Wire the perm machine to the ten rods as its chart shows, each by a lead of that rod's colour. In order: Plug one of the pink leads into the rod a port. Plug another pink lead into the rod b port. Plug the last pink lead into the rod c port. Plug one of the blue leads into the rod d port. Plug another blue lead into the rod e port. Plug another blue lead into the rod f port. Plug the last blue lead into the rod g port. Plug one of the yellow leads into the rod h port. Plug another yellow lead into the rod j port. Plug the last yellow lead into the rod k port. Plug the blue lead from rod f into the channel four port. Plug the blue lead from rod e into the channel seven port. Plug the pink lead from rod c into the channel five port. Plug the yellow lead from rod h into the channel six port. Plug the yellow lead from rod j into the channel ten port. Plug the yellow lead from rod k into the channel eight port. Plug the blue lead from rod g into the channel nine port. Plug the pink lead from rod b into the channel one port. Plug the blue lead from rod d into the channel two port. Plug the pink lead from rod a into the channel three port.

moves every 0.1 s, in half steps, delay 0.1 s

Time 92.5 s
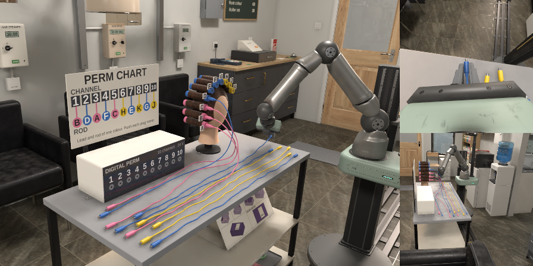C519 R599638678527571565593500462011e647532648

R470404467500464500500
R455414453502464500500
R445426441502466500500
R438438434500466500500
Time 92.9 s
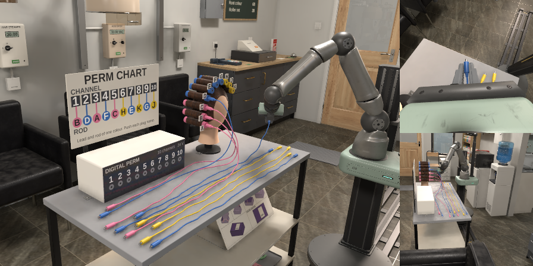C519 R590619668508571570599499489011e657525643

R435442430500466500500
R433444429500466500500
R434446426500466502500
R434446426500466502500e494504491
